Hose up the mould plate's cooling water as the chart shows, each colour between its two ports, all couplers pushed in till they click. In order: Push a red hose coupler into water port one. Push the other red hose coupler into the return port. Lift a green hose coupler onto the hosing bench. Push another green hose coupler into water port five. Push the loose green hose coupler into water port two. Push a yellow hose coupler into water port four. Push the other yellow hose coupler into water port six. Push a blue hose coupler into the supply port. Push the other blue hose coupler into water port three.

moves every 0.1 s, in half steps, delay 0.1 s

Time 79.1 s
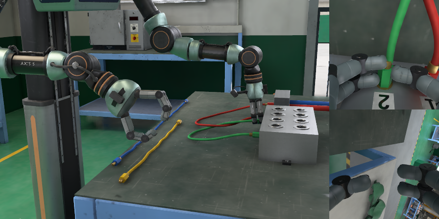C514 R497565466578557474560420503029t500476629i512522631m488523631e375521498 L580598582514599495524501597007t500515629i512496632m488488631e501526617

hold
hold
hold
L497498502t500486492i500513492
L498498501t500489493i500509493m500509494
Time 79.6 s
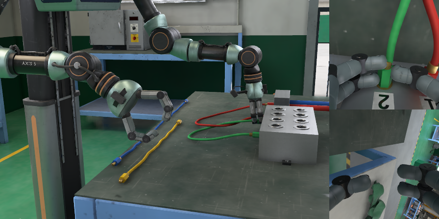C514 R497565466578557474560420503029t500476629i512522631m488523631e374521498 L580598582514599495524501597007t500515629i512496632m488488631e500527617

L500496500t500496497i500497497m500501497
L498494501t500504500i500487498m500494499
L497486502500500500500t500506501i500486498m500493499
L491472504t500507501i500487498m500492500
L481442511498496497500t500504500i500493500m500496500
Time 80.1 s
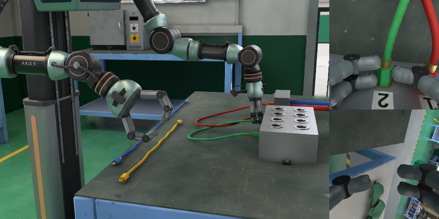C514 R497565466578557474560420503029t500476629i512522631m488523631e374521498 L580596582514599495524501597019t500519630i512484630m488482630e499527618

L470414520494490494500t500501500i500497501
L466412535484476487500t500502500i500497501m500498501
L466434547474462479500t500502500
L469456552467454476500i500498500m500498500
L472466552463452477500m500499500
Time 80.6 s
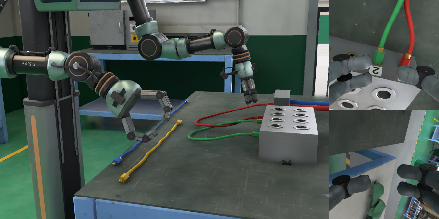C514 R497565466578557474560420503029t500476629i512522631m488523631e374521498 L573578589527595487505512599028t500523630i512478631m488478631e483535631

L474472551458452477500
L476474550457454478500
L476474550453456481500
L476474547452460482500
L474476548447462482500
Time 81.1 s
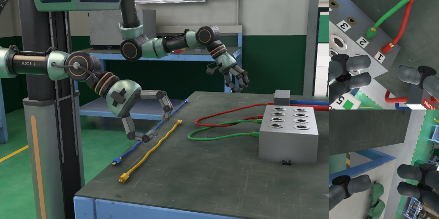C514 R497565466578557474560420503029t500476629i512522631m488523631e375521498 L568571600551581472474545585029t500524630i512477631m488478631e468535654

L476476547448466484500
L479478540453472488500
L484482530463480491500
L491490516478488496500
L496496505
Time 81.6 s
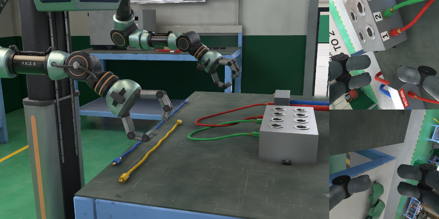C514 R497565466578557474560420503029t500476629i512522631m488523631e375521498 L562565611570558459463579549029t500524630i512477631m488478631e457522681

L500498500
hold
R497498502501500502500 L497500502500500500500
R487504513507502510500 L476504507502496513500
R476512528513504523500 L449512510506492527500
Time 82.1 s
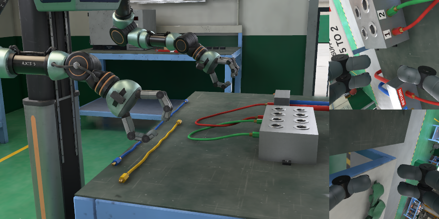C514 R497565466577558474561421502029t500476629i512522631m488523631e374521497 L562565611571558460462580547029t500524630i512477631m488478631e456521681

R462518544520506537500 L422520513510488544500
R453522553524508547500 L406526517512484554500
R451526557526510550500 L397528518516480557500
R451532559525510553500 L393532520520476559500
R451540557525510553500 L400538519520476556500
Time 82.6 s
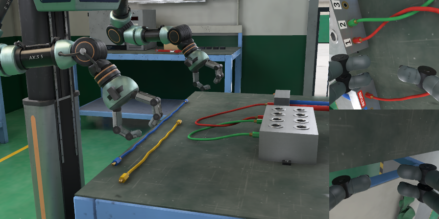C514 R485572478549585483584448485029t500476629i512522631m488523631e380527506 L539572615545586475427551545029t500524630i512477631m488478631e450523678

R451548557524512554500 L403548517521476553500
R455566552522512551500 L411566514520478549500
R462580547519510543500 L421578512519482543500
R471576536513506534500 L439576509517486532500
R479562526508504523500 L457562507513490523500
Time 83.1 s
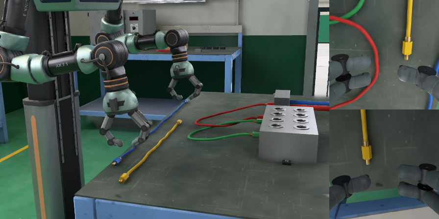C514 R473588492508600497595491471029t500476629i512522631m488523631e395535522 L515588619507600495406509534029t500524630i512477631m488478631e442530659

R489534512503502512500 L476536504508494512500
R493512504
hold
R498498501
hold
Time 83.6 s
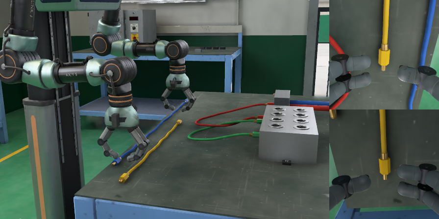C514 R471595494500600499595500470029t500476629i512522631m488523631e397535525 L511595619500600500405500531029t500524630i512477631m488478631e441531656

hold
R500500500
R502500499
hold
L498500501
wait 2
R498522501501502502500 L497524499
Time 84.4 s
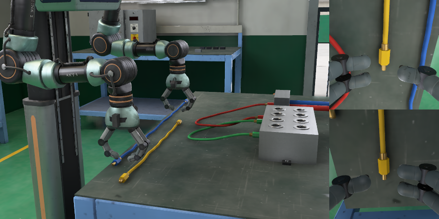C514 R471595494500600499595499470029t500476629i512523631m488523631e398535524 L511595620500600500405500531029t500524630i512477631m488478631e441531656

R498546501 L497550499
R500556500 L499558498
R499548498 L500548500
R497536499 L498536501
R498524501t500505500i500496500m500496500 L498526501t500495500i500504500m500504500
